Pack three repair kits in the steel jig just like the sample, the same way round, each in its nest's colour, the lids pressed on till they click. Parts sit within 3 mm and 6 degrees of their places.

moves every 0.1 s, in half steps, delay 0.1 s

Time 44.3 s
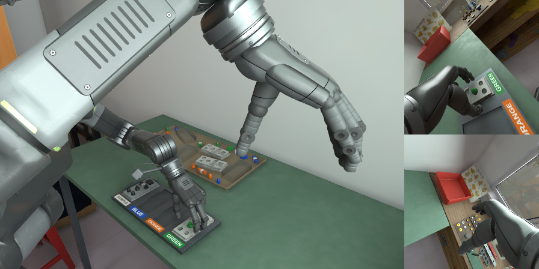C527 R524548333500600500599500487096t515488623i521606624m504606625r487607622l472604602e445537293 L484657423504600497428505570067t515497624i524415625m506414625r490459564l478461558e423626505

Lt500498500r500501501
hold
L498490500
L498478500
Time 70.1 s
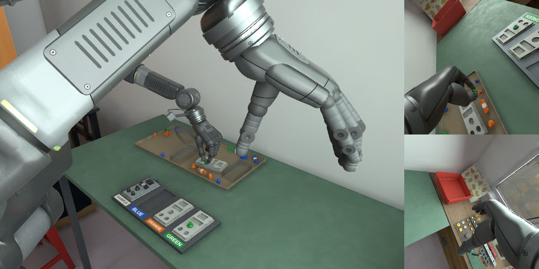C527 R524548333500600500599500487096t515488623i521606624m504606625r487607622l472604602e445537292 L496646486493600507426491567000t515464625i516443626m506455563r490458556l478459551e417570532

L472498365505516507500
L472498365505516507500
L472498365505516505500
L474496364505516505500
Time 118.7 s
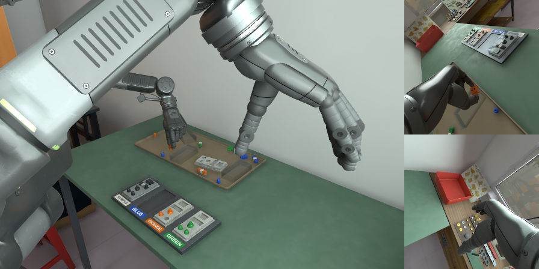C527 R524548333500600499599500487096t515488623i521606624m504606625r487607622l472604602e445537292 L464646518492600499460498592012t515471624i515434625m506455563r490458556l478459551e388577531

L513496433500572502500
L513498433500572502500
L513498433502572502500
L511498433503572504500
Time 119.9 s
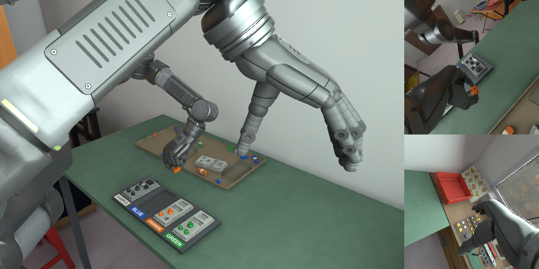C527 R524548333500600499599500487096t515488623i521606624m504606625r487607622l472604602e445537292 L472646479499599514590495543012t515471624i515434625m506455563r490458556l478459551e443566522

L509498434502572498500
L509498434502572498500e574490434
L509498434502572498500e571486429
L509498435502572498500
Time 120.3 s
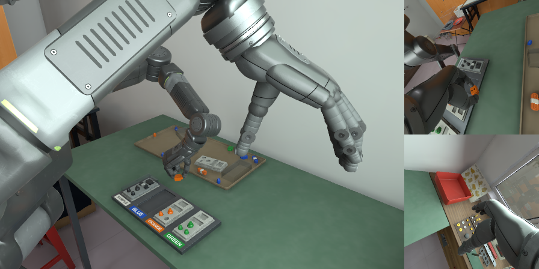C527 R524548333500600500599500487096t515488623i521606624m504606625r487607622l472604602e445537292 L474646465507599514600494494012t515471624i515434625m506455563r490458556l478459551e458565510

L509498435502572498500
L508502440501566496500
L507512448501558496500
L504524463500544498500t500491498i502511497r500499500e531508446
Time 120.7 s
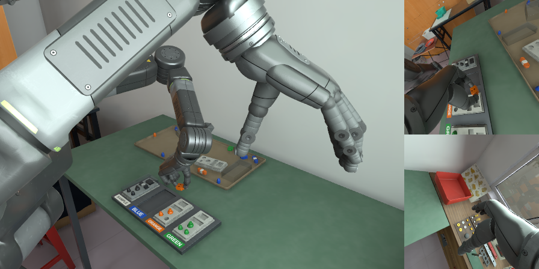C527 R524548333500600500599500487096t515488623i521606624m504606625r487607622l472604602e445537292 L477646452515598510585493447012t515471624i515434625m506455563r490458556l478459551e470563496

L501534482500524500500
L501532494
L500522500
L498510500500500498500
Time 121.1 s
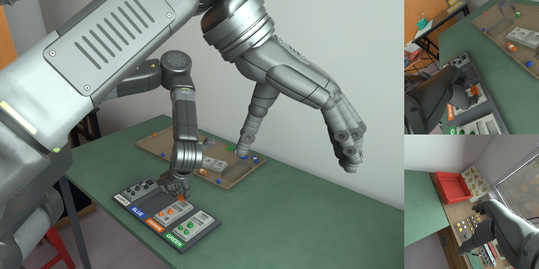C527 R524548332500600500599500487096t515488623i521606624m504606625r487607622l472604602e445537292 L478652447517598507572493431012t515472624i516434625m506455563r490457556l478459551e475566488

hold
hold
hold
hold
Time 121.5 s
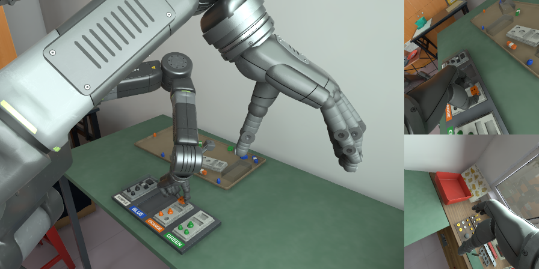C527 R524548333500600500599500487096t515488623i521606624m504606625r487607622l472604602e445537292 L478654447518598507572492431012t515472624i516434625m506455563r490457556l478459551e475567488

hold
hold
hold
L498500500t502490497i501510497
L498500502
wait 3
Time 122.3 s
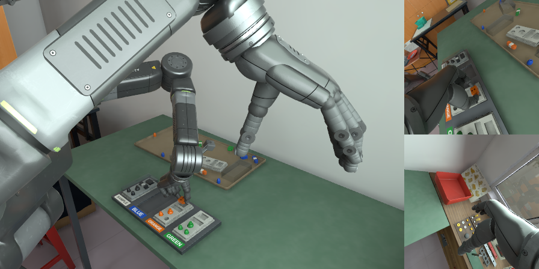C527 R524548333500600500599500487096t515488623i521606624m504606625r487607622l472604602e445537292 L478654447518598507572492431012t515472624i516435625m506455563r490457556l478459551e475567488

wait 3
L498502498498500502500
L500506498497500505500
L500508498
L498506500
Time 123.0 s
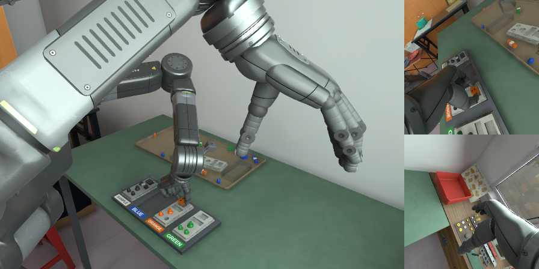C527 R524548333500600500599500487096t515488623i521606624m504606625r487607622l472604602e445537292 L478655447516599506572493431012t515472624i516435625m506455563r490457556l478459551e475567488

L494502501
L492500501498500502500
L496500503497500517500
L505502503495500531500
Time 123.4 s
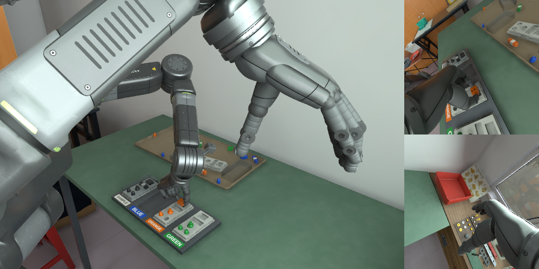C527 R524548333500600500599500487096t515488623i521606624m504606625r487607622l472604602e445537292 L477656447514599505572493431012t516472624i516435625m506455563r490457556l478459551e475568488

L509504503494500534500
L506504501494500525500
L504500499
hold
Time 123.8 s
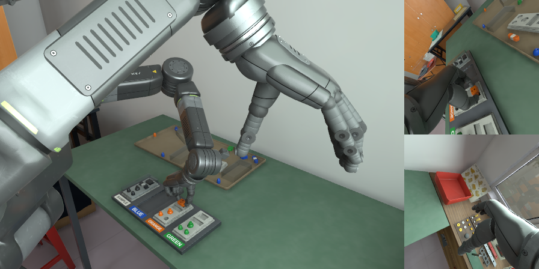C527 R524548332500600500599500487096t515488623i521606624m504606625r487607622l472604602e445537292 L478657447494600501572505431012t516472624i516435625m506455563r490457556l478459551e475571488

L500500500502500498500
hold
hold
L498492500501500494500
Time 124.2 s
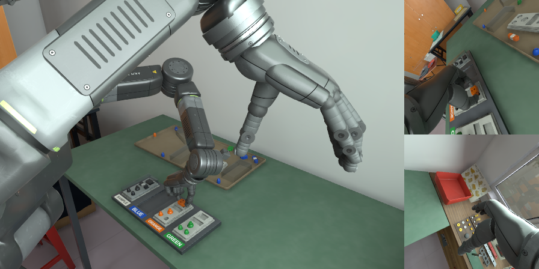C527 R524548333500600500599500487096t515488623i521606624m504606625r487607622l472604602e445537292 L478657447495600502572505431012t515471624i516434625m506455563r490457556l478459551e475571488

L496484501502500487500
L492484499504502477500e500476500
L490488500507502468500e500478500
L489494498507502470500
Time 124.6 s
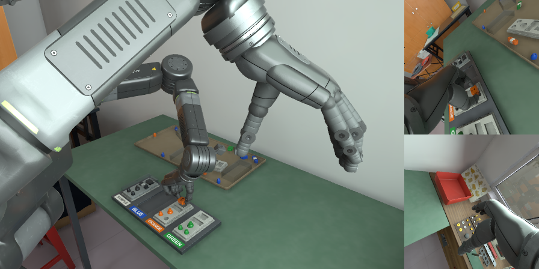C527 R524548333500600500599500487096t515488623i521606624m504606625r487607622l472604602e445537292 L478655447506600504572499431012t515472624i516434625m506455563r490457556l478459551e475568488

L494498499504500479500
hold
hold
hold
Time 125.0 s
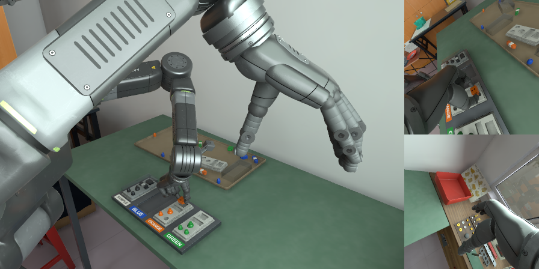C527 R524548333500600500599500487096t515488623i521606624m504606625r487607622l472604602e445537292 L477654447518598507571492430012t515472624i516434625m506455563r490457556l478459551e475567488

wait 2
L500500500500500502500
L500504498499500504500
L500506498
L498506500
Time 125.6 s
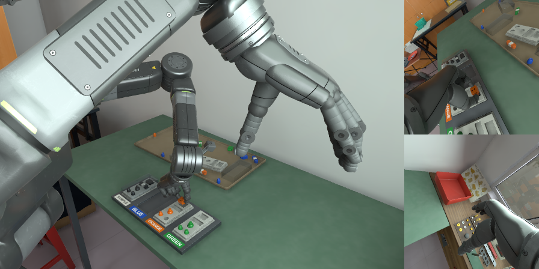C527 R524548333500600500599500487096t515488623i521606624m504606625r487607622l472604602e445537292 L478655447517598506571493430012t515472624i516434625m506455563r490457556l478459551e475567488

L494502501
L492500501500500502500
L498500502496500515500
L505504503493500530500
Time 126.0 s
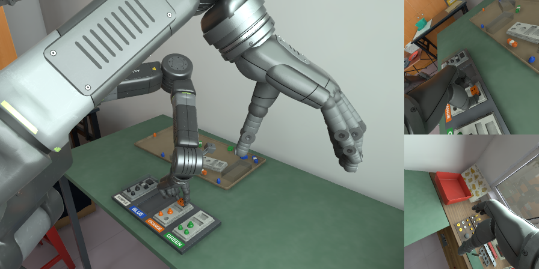C527 R524548333500600500599500487096t515488623i521606624m504606625r487607622l472604602e445537292 L477656447516599506571493430012t516472624i516434625m506455563r490457556l478459551e475568488

L509504503494500534500
L506504501495500527500
L504500501
L500500500500500502500
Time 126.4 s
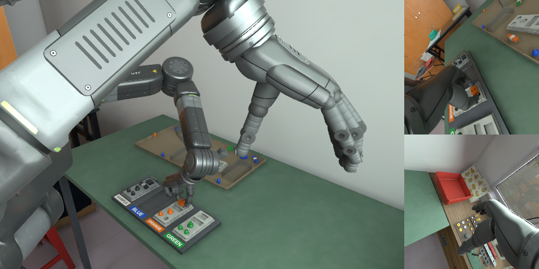C527 R524548333500600500599500487096t515488623i521606624m504606625r487607622l472604602e445537292 L478657447496600502572504430012t516472624i516435625m506455563r490457556l478459551e475570488

hold
L498500500502500498500
hold
hold
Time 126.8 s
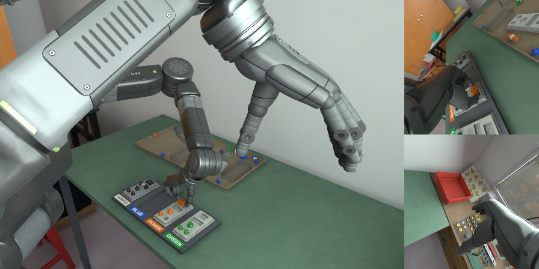C527 R524548332500600500599500487096t515488623i521606624m504606625r487607622l472604602e445537292 L478657447495600502572505430012t516471624i516434625m506455563r490457556l478459551e475571487

L500502500
L500504500
hold
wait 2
L498500500t500496500i500506499
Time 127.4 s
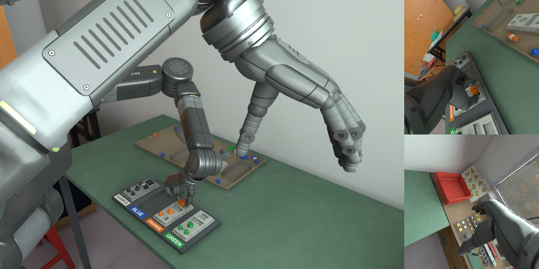C527 R524548332500600500599500487096t515488623i521606624m504606625r487607622l472604602e445537292 L478657447495600502572505430011t515471623i516434625m506455563r490457556l478459551e475571487

L498498500t500501500i500501500
Li500499500
L498498500t500502500i500499500
Lt500502500i500498500
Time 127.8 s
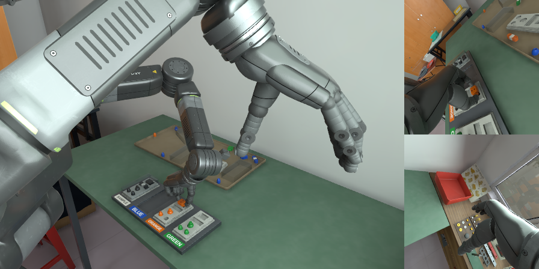C527 R524548333500600500599500487096t515488623i521606624m504606625r487607622l472604602e445537292 L478657447495600502572505430013t515472624i515432625m506455563r490457556l478459551e475571487

Lt500503500i500498500
Lt500503500
Lt500503500
Lt500501500
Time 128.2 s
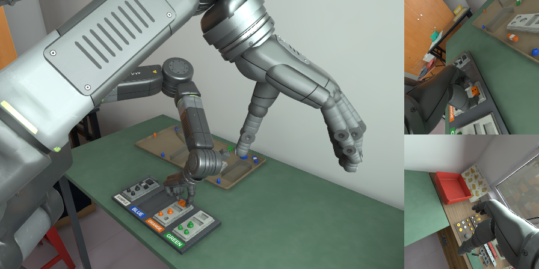C527 R524548333500600500599500487096t515488623i521606624m504606625r487607622l472604602e445537292 L478657447495600502572505430017t515475623i515430625m506455563r490457556l478459551e475571487

Lt500496501i500505500m500502512r500503510l501502509
Lt500494501i500508500
Lt500497500i500504499m500501508r500501507l500501506
Lt501492498i501508498m500499499r500499499l500500499
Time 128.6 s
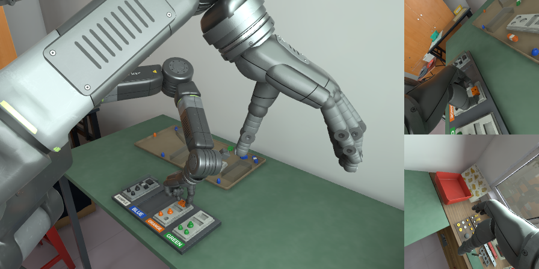C527 R524548332500600500599500487096t515488623i521606624m504606625r487607622l472604602e445537292 L478656447495600502572505430011t515472625i515435626m507457573r490460565l479461559e475571487

Lm500500497r500500497
Lt500494499m500500497r500500497l501500497
Lm500500497r500500497
L496500501500502500500l500499498
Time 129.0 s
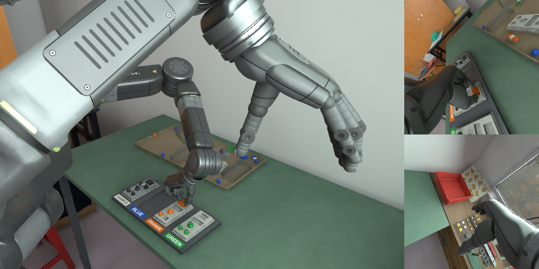C527 R524548332500600500599500487096t515488623i521606624m504606625r487607622l472604602e445537292 L478656447495600502572505431006t515469624i516439624m507457570r490460562l479461556e475570487

L496500499500504500500t500496499i500504499m500499498r500499498
L496502499500504500500t500495499
hold
L496504501
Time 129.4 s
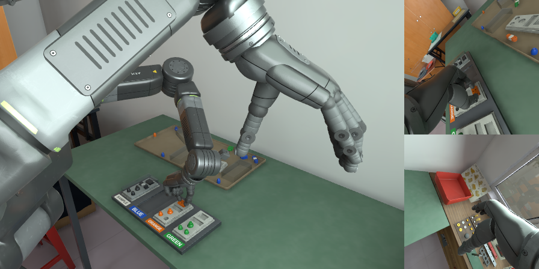C527 R524548333500600500599500487096t515488623i521606624m504606625r487607622l472604602e445537292 L478656447495600503570505429006t516469624i516439624m507456568r490459560l478460555e475570487

L498506500
hold
hold
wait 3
L498502500t500496499
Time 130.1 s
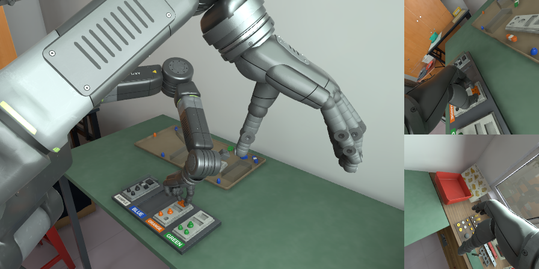C527 R524548332500600500599500487096t515488623i521606624m504606625r487607622l472604602e445537292 L478656447495600503570505429006t516469624i516439624m507456568r490459560l478460555e475571487

L498498500t500498500i500502500
Lt500501500i500499500e502492498
L498496500
L498488500t500502500i500498500
L496480501t500503500i500497500
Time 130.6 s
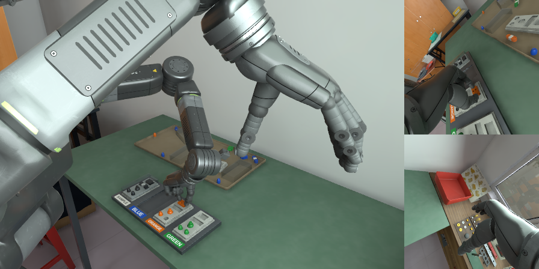C527 R524548333500600500599500487096t515488623i521606624m504606625r487607622l472604602e445537292 L478656447495600503570505429008t515470624i516438624m507456568r490459560l478460555e476569487

L498464500t500506500i500493500m500500502r500500502l500500501
L498452500t500507500i500492500l500501502
L500456500i500494501m500500502l500501504
L498468500m500501504r500500502l501501503
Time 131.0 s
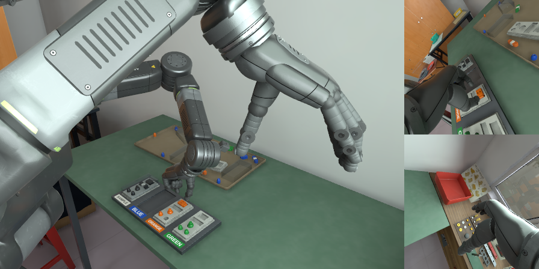C527 R524548333500600500599500487096t515488623i521606624m504606625r487607622l472604602e445537292 L478649447495600502570505429018t515476624i516430624m507456570r490459562l478460556e475566488

L498484500t500502501i500498501
Lm499500503r500500502l500500501
Li499499500r500500502l500500501
Lm500500501
hold
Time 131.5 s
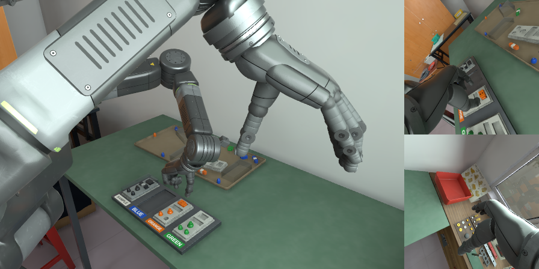C527 R524548333500600500599500487096t515488623i521606624m504606625r487607622l472604602e445537292 L478646447495600503570505429022t515479625i515427626m506456574r490459565l479461559e474564489

Lr500501501
hold
L500498502500498500500t500495500i500505500
L503500508500492500500t500494499i501505499
L510502523500476498500t500497500i500502500
L515502538500460498500t500498500i500502500e480500534
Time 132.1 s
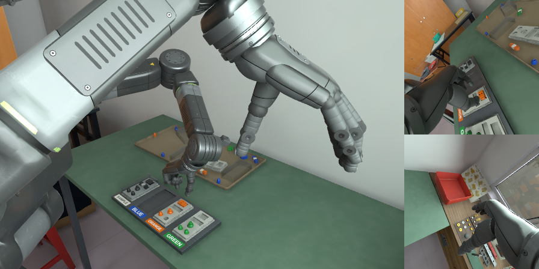C527 R524548332500600500599500487096t515488623i521606624m504606625r487607622l472604602e445537292 L478646448495600502573505432015t515474624i515431625m506457574r490460566l479461559e474565490

L523500553500444500500t500494499i500506499m500500499r500500499l500500499
L527498560500434500500t500499500i500501500m499500500r499500500l501500500
L530498566500428500500i499500500m500500501
L530498566500428500500m500500501r500500501l500500501e462504549
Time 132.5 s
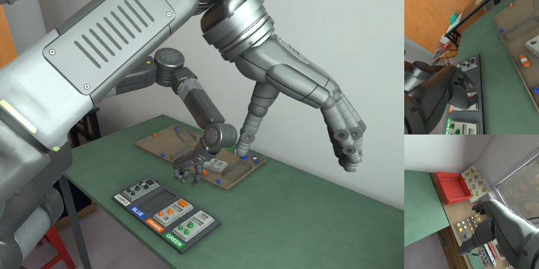C527 R524548333500600500599500487096t515488623i521606624m504606625r487607622l472604602e445537292 L483647459495600500594505466011t515472624i515434625m506457574r490460565l479461559e468565499

L530498566500428500500
L530498566502430498500t500501500
L530498566502428498500
L528498566500428500500
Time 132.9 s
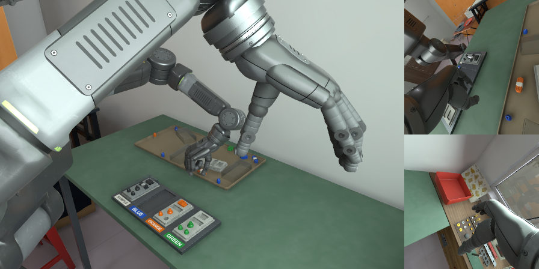C527 R524548333500600500599500487096t515488623i521606624m504606625r487607622l472604602e445537292 L490647472496600498599505515014t515473625i515433625m506457574r490460566l478461560e460567508

L528498566500428500500e465504530
L530498566500428498500e466502528
L530496566502428498500e470506526
L529496564502428500500e470510524
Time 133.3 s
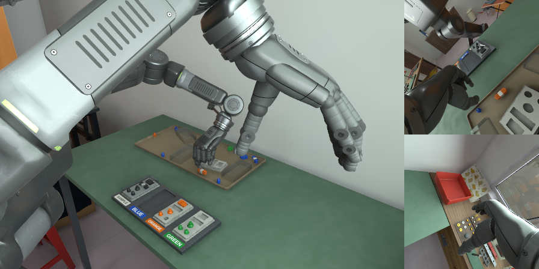C527 R524548333500600500599500487096t515488623i521606624m504606625r487607622l472604602e445537292 L496647486497600496579505562014t515474625i515433625m506457574r490460566l478461560e453568515

L529496564500428500500e471504519
L527498564500428500500
L530498566502428498500
L529500564502428500500
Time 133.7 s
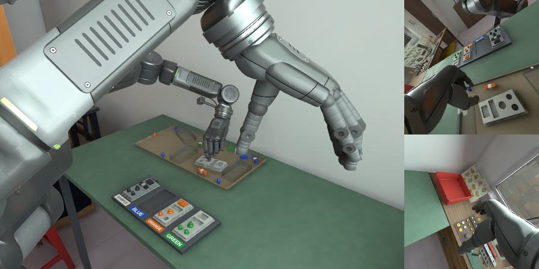C527 R524548333500600500599500487096t515488623i521606624m504606625r487607622l472604602e445537292 L503646499498600495538505592014t515474625i515433625m506457574r490460566l478461560e447569519

L529496564500428500500
L529496564500428500500
L530496566502428498500
L530498566502428498500
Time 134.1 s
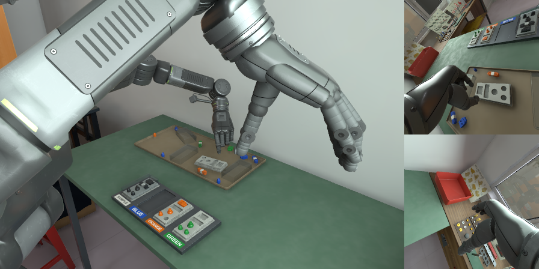C527 R524548333500600500599500487096t515488623i521606624m504606625r487607622l472604602e445537292 L509647513500600495489505599014t515474625i515433625m506457574r490460566l478461560e442571523

L529496564502428498500
L527496564500428500500
L527496562500428500500
L529498562502428500500
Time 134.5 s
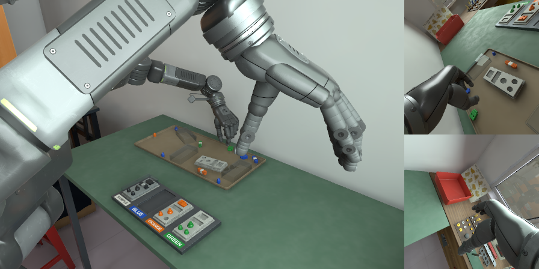C527 R524548333500600500599500487096t515488623i521606624m504606625r487607622l472604602e445537292 L515647526502600496442505581014t515474625i515433625m506457574r490460566l478461560e436572525

L528502558502434498500
L525512550502442498500
L517524538502458500500
L507534519502478500500
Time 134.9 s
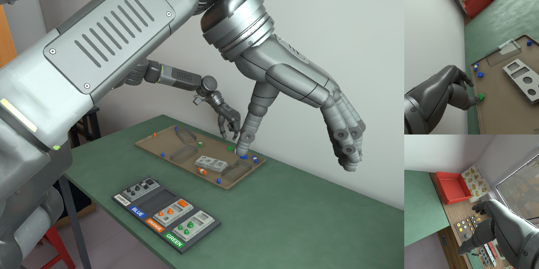C527 R524548333500600500599500487096t515488623i521606624m504606625r487607622l472604602e445537292 L521649538504600497413504548014t515474625i515433625m506457574r490460566l478461560e433572527

L503532504502492500500
L500522498
L500508498
L498502498
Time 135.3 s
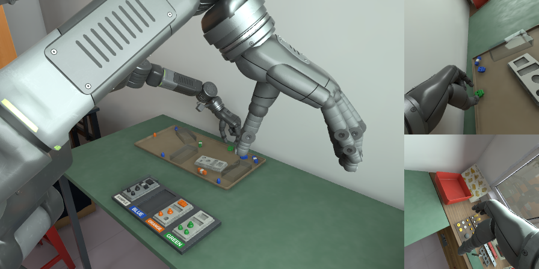C527 R524548333500600500599500487096t515488623i521606624m504606625r487607622l472604602e445537292 L522655540503600498410504542014t515474625i515433625m506457574r490460566l478461560e435575526

L498498498500500498500
hold
hold
hold
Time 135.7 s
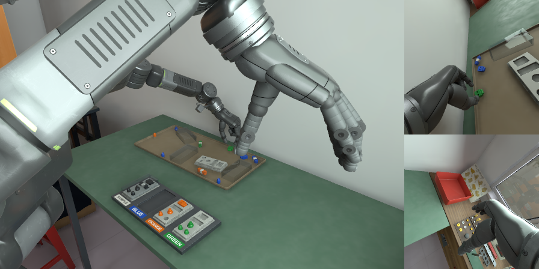C527 R524548333500600500599500487096t515488623i521606624m504606625r487607622l472604602e445537292 L522655540504600498410505542014t515474625i515433625m506457574r490460566l478461560e435575526

hold
L497496496
hold
L497496496
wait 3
L498508498500498500500e500514500
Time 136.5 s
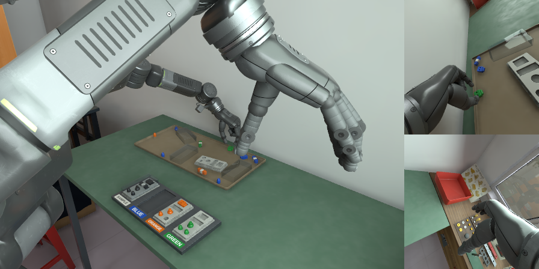C527 R524548333500600500599500487096t515488623i521606624m504606625r487607622l472604602e445537292 L522655539504600498410505543014t515474625i515433625m506457574r490460566l478461560e435575526

L498520498e502522498
L498528498
L500522498500498500500
L498512498
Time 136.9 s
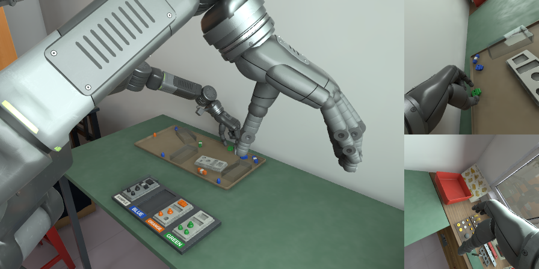C527 R524548333500600500599500487096t515488623i521606624m504606625r487607622l472604602e445537292 L522659539504600498409504542014t515474625i515433625m506457574r490460566l478461560e435578525

hold
hold
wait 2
Lt500494500i501505500
Li501509501
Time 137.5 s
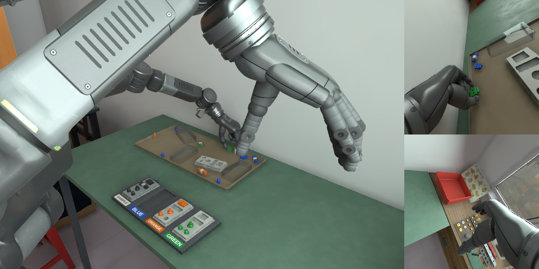C527 R524548333500600500599500487096t515488623i521606624m504606625r487607622l472604602e445537292 L522661539504600498409504541014t515474625i515433625m506457574r490460566l478461560e436579525

Lt500495500i500504500
Li500503500
L498498498t501495498i501505498m500500499r500500499l500500499
Lt501491497i502509497m500500497r500500497l501500498
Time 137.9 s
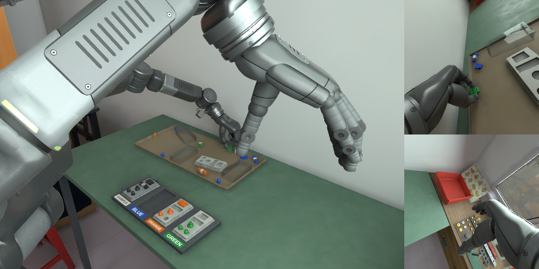C527 R524548333500600500599500487096t515488623i521606624m504606625r487607622l472604602e445537292 L522661539504600498409504541007t515470625i515438626m506457575r490460566l478461560e436579525

Lt501488496i502512496l501500497
Lm500500497r500500497
L495494493m500500497r500500497l501500497
L487492486m500500497r500500497
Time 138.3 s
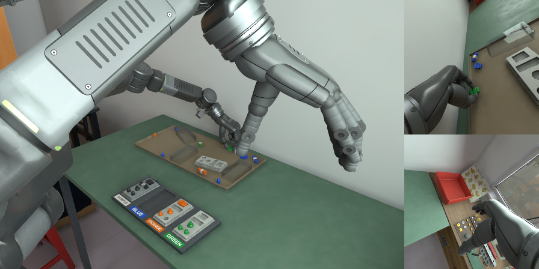C527 R524548333500600500599500487096t515488623i521606624m504606625r487607622l472604602e445537292 L522661539504600498409504541005t515468624i516439625m506456571r490460563l479461557e436579525

L482492481m500500497r500500497l501499498
L480498479m500500497r500500497l500500498
L485500484
Lm500500497r500499498l500500498
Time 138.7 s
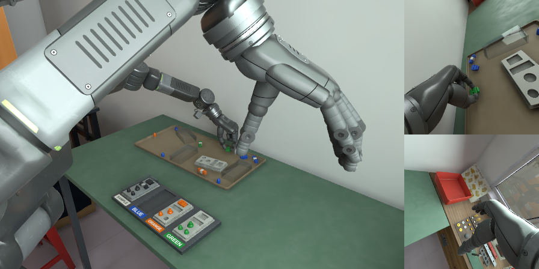C527 R524548333500600500599500487096t515488623i521606624m504606625r487607622l472604602e445537292 L519660536504600498409504541005t515468624i516439625m507456568r490460560l479461554e432577527

hold
Lm500500497r499499498l500499499
hold
Lt500492498i501508498m500499499r500499499
Lt500497499i500503499m500500501r501500500
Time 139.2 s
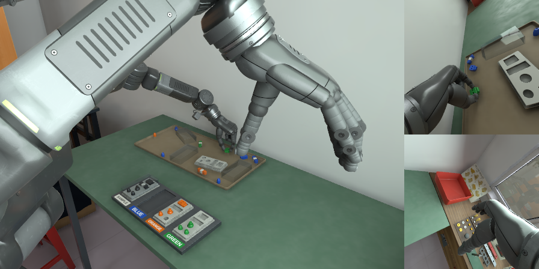C527 R524548333500600500599500487096t515488623i521606624m504606625r487607622l472604602e445537292 L518661536504600498409504541006t515468624i516439625m507456564r490459557l479460552e431577527

Lt500501500i500499500r501500501l500501500
Lt500501500
Lt500502500i500498500
Lt500502500i500498500
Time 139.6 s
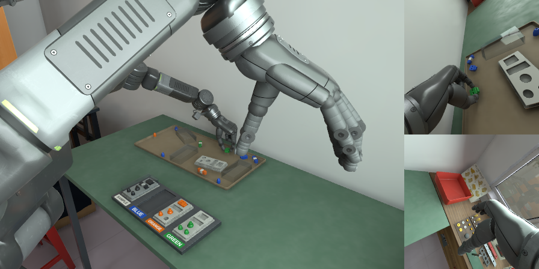C527 R524548333500600500599500487096t515488623i521606624m504606625r487607622l472604602e445537292 L518661536504600498409504541008t515470624i516437626m507456564r491459558l478461552e431577527

Lt501505500i500495500m500500502r499501501l501500501
Lt500503500m500499504r499501502l501500503
Lt500502500m500500504r499499504l501501503
Lt500501500r500499504l500499504
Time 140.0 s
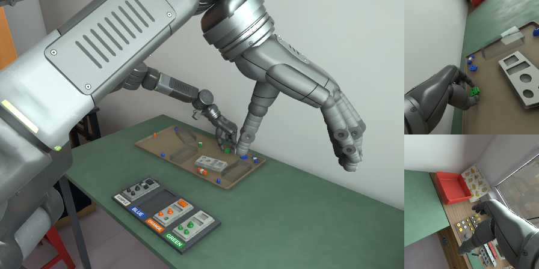C527 R524548333500600500599500487096t515488623i521606624m504606625r487607622l472604602e445537292 L518661536504600498409504541014t515474624i516433626m507456567r490460559l479461553e431577527

Lm500500502r500500503l500500504
Lm500500502r500500502
L498494498r500500502
L498482498m499500502r500500502l500500502
